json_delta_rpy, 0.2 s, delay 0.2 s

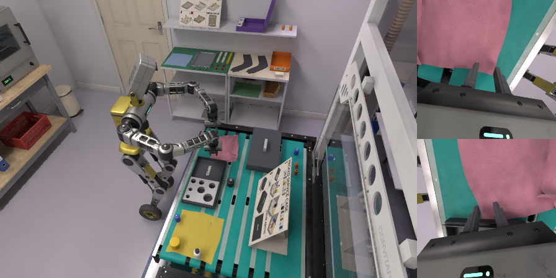R 558 -92 33, -4 20 -98, 98 21 0, 30. L 520 85 34, 4 -20 -98, -99 -16 -1, 33. Base. Camera 826 -1231 1370, -18 68 -71, 98 21 -4

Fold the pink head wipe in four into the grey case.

{"right": {"position": {"x": -0.9, "y": 0.6, "z": -5.0}}, "left": {"position": {"x": 0.2, "y": -1.0, "z": -5.5}}}
